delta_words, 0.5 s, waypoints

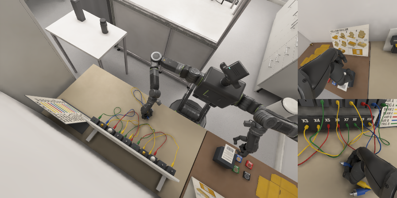R 91 1107 364, 23 85 -48, -90 0 -44, 1, tips 17 34 106, 19 56 108, 6 44 71, -10 40 63, -21 39 56. L 564 784 101, -27 96 -2, -7 0 100, 12, tips 17 -28 107, 17 -66 108, 6 -43 74, -10 -40 66, -21 -39 59. Base. Camera 1105, 8 89 44, 100 -9 0

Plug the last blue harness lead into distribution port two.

R up 28 close 1t503519489i504482488m500500495r500501495l500500497 L right 0 open 1t500500500i500500500m500499500r500501499l500500499 B500500500
